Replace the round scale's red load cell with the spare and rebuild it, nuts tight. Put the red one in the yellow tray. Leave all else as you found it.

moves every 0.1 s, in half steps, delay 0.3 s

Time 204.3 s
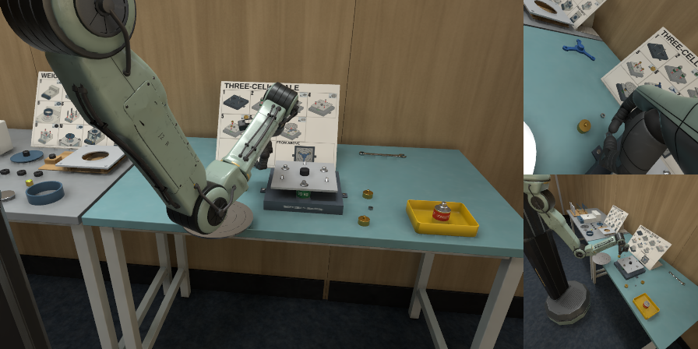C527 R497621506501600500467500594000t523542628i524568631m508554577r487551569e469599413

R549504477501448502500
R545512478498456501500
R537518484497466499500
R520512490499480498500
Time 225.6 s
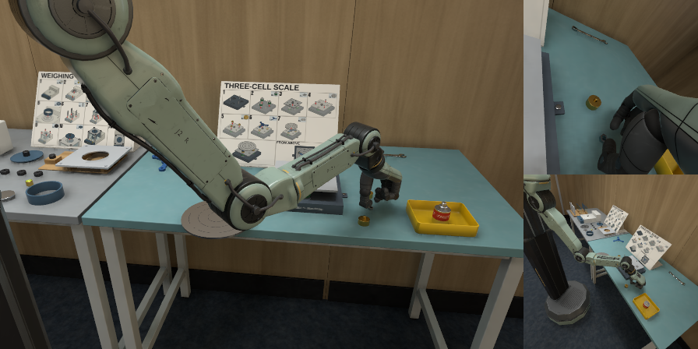C527 R578640482500600500578500562008t522537628i524576631m508552589r487549579e489593408

hold
hold
Rt500502500i500499500
Rt500505500i500495500
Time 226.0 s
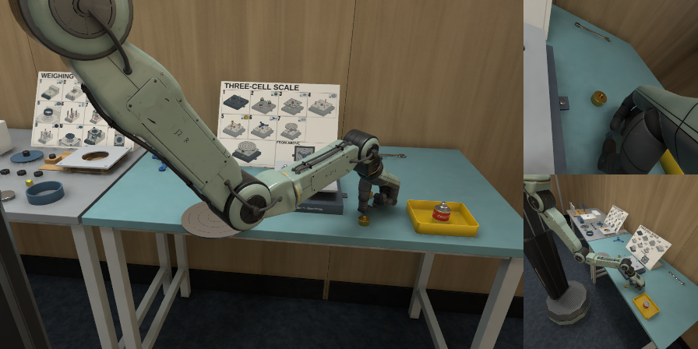C527 R578644482500600500578500563008t522537628i524576630m508552589r487549579e489593408

hold
hold
Rt500502500i501496500
Ri501496500
Rt500498500i500500501
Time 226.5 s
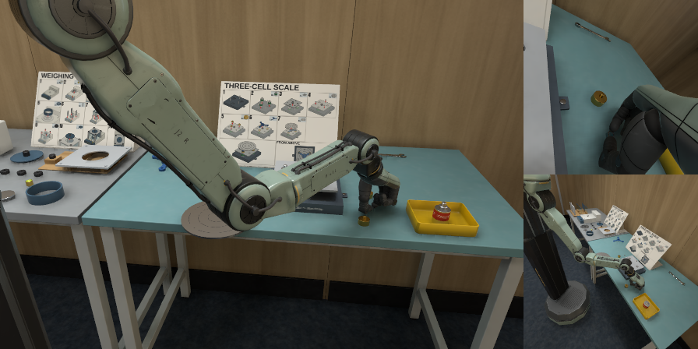C527 R578644482500600500578500563002t522541628i524572630m508552589r487549579e489593408

Rt500500499i500499499m500500499r500500499
Rt501502498m500500496r500500496
Rt500505499i500497499
Rm500500496r500500496
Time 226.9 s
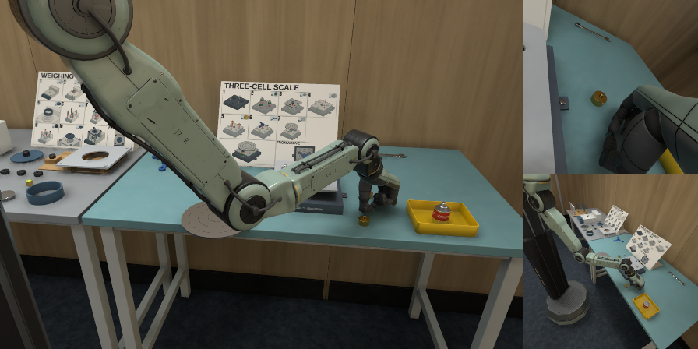C527 R578644482500600500578500563001t522541629i525570630m508552589r487549579e489593408

Rt500503499m500500496r500500497
Rm500500496r500500497
Rt501503499i501496499m500500496r500500497
Rm500500496r500501497
hold
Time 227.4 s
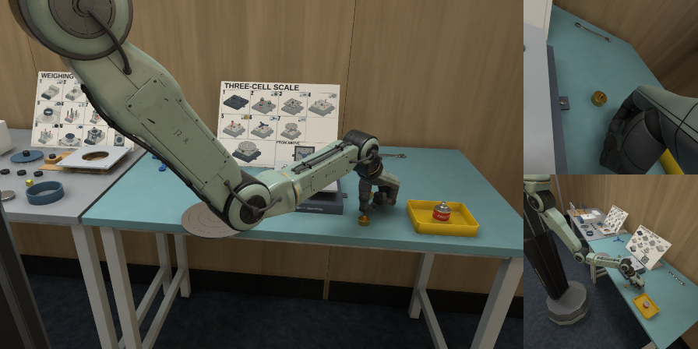C527 R578644482500600500578500563000t522542628i524569630m508553584r487549574e489593408

R500496500
R500492500i500497498m500501499r500501498
R500488500
R500484500
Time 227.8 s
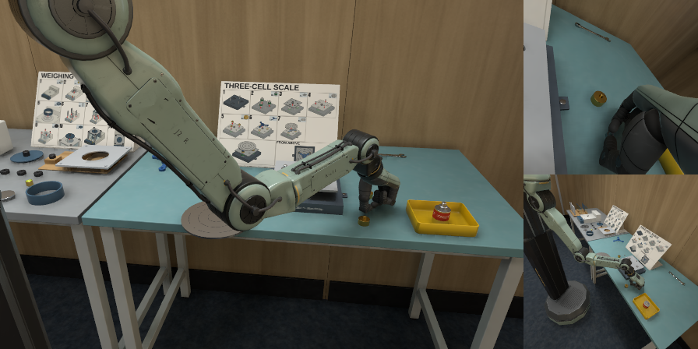C527 R578644482500600500578500563000t522542628i525569631m508553580r487549571e489593408

R500474500
R500470500
R500480500
hold
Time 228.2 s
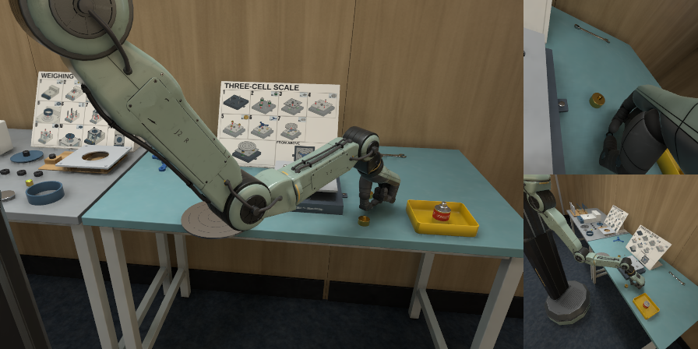C527 R578641482500600500578500563000t523542629i524569630m508554578r487551569e489593408

hold
hold
R492486512500482500500
R481474524500464500500t500505498i500496499
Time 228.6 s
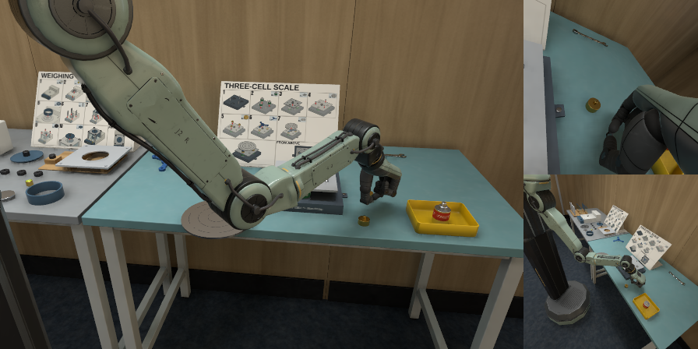C527 R578637482500600500578500563000t523542629i524569630m508554578r487551569e489593408

R478470528500456500500
R477472524500452500500
R479472523500450500500
R480474521501448502500
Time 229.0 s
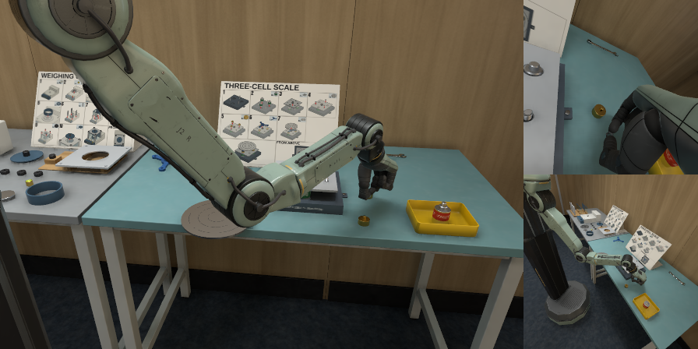C527 R575633486500600500566500576000t522542629i524569631m508554578r487551569e491592409

R481476518501448502500
R480478516501450502500
R479478517501450502500
R477478518501448502500
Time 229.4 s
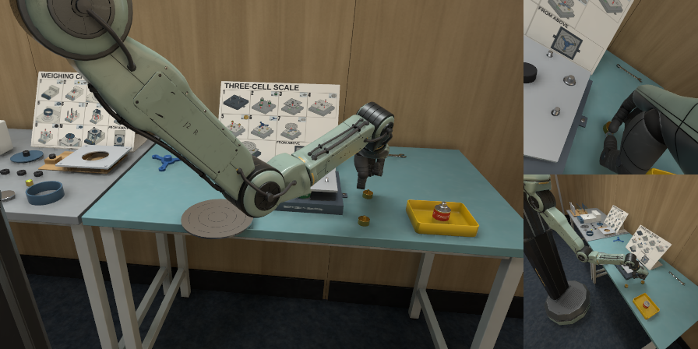C527 R571628491501600500532500595000t522542629i524569631m508554578r487551569e496588411

R476480516501448502500
R473482513500450500500
R469486510498450501500
R469488508499448503500
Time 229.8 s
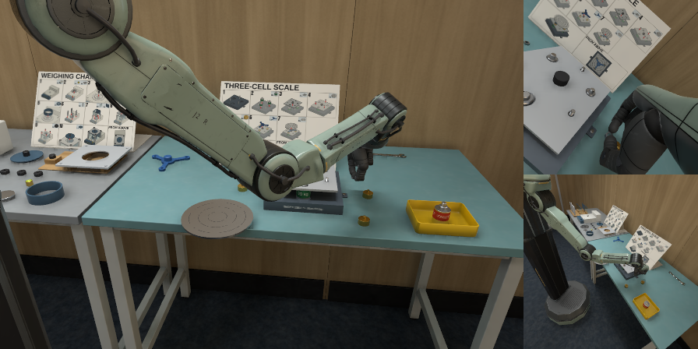C527 R566623494500600500494500600000t522543629i524569631m508554578r487551569e502581415

R467490504501450502500
R463494499501450502500
R459500494498450501500
R459504494498450501500
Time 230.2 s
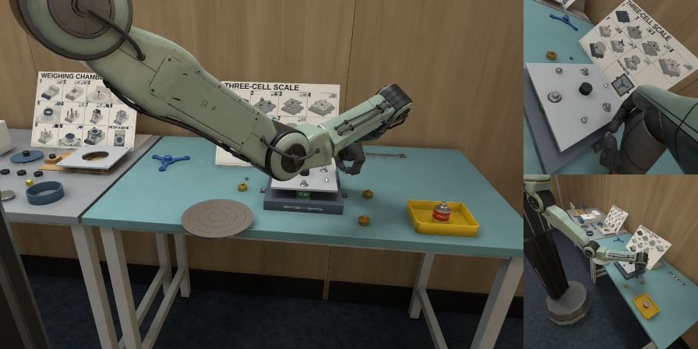C527 R559620496501600500456500590000t522543629i524569631m508554578r487551569e507573420

R462512495499456503500
R470518494499464503500
R483514496500480500500
R496504500500494500500t501504498i501496497
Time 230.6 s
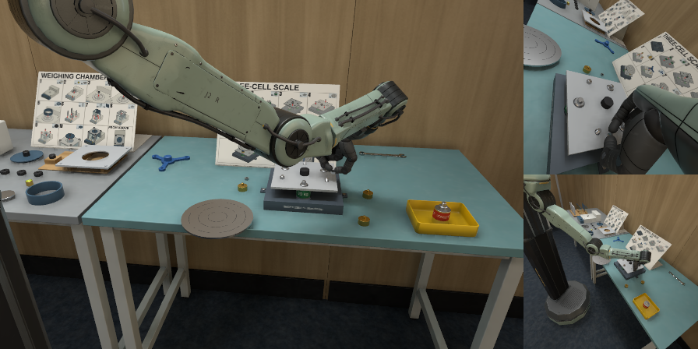C527 R550620496501600500426500567000t522543629i524569631m508554578r487551569e509568425

hold
R500498500
hold
R498506501
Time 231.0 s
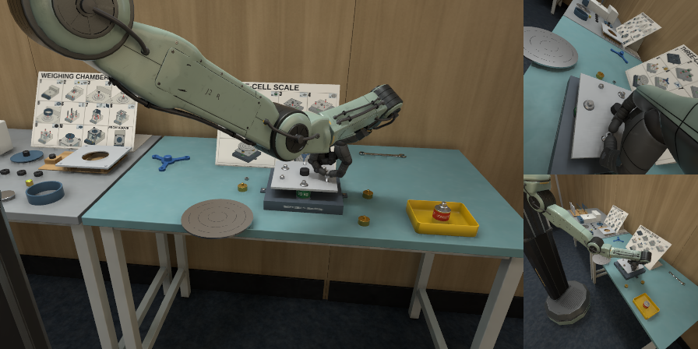C527 R547623495500600500418500557000t522542629i524569631m508554578r487551569e509566427

R498510501
R497512499
R499512498500504500500
R500508500500524500500
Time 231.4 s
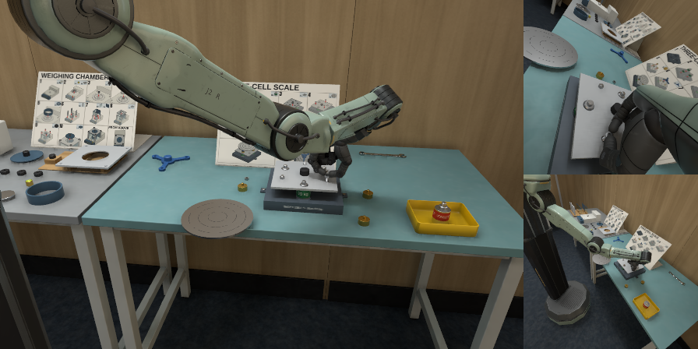C527 R547623495500600500418500557000t523542629i524569630m508554578r487551569e509566427

R502502499500546500500
R501502497500556500500
R501502497500562500500
R501504497500570500500
